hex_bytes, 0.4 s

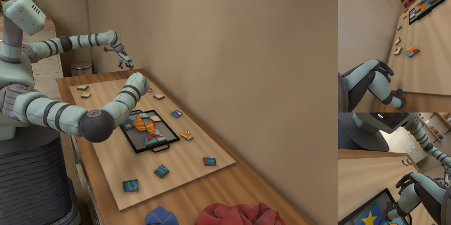R -161 561 834, 1 100 -1, -74 1 68, 26, tips 13 12 91, 13 66 92, 5 37 62. L -215 551 1302, 0 100 -1, -93 0 37, 27, tips 13 -12 91, 13 -66 92, 6 -37 62. Base. Camera 627, 5 54 84, 100 -10 0

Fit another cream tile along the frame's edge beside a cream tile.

7CED527FB7F97F6537AAB8008008008008008008008008007FC802802800800800AA8800800800800800800800800800800800800
